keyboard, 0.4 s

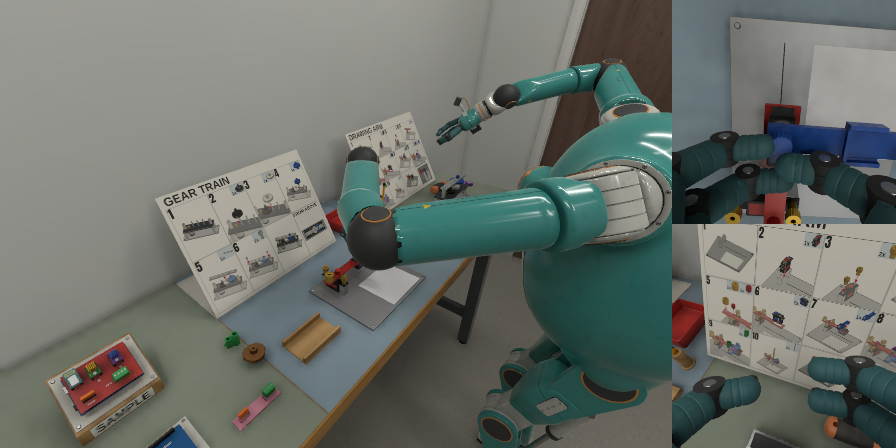R 340 354 1148, -73 63 27, 33 -1 94, 30, tips 0 -24 129, 12 23 131, -12 23 131. L 56 506 724, 1 100 -1, 77 -1 -64, 0, tips 0 3 127, 12 -14 130, -12 -1 129. Base. Camera 589, -1 51 86, 100 2 0

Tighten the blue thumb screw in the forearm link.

L> w1 e10 l1 middle 0 1 -1
